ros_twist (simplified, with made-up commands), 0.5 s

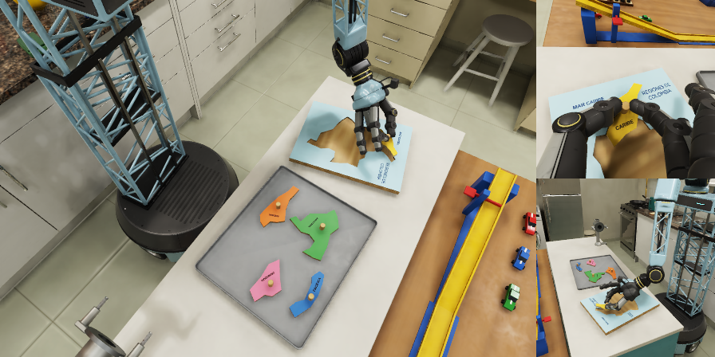R 813 215 877, 70 -36 -62, -35 -93 14, 8, tips 0 -17 175, 30 95 177, 0 15 177, -30 95 177. Camera 779 -567 1698, -23 48 -85, 90 44 0

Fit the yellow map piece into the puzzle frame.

twist: {linear: {x: 0.002, y: 0.004, z: -0.015}, angular: {x: -0.01, y: 0.00, z: 0.01}}
gripper: {position: 0.000}
thumb: {thumb_x: 0.000, thumb_y: 0.000, thumb_z: 0.000}
index: {index_x: 0.000, index_y: 0.000, index_z: 0.000}
middle: {middle_x: 0.000, middle_y: 0.000, middle_z: 0.000}
ring: {ring_x: 0.000, ring_y: 0.000, ring_z: 0.000}
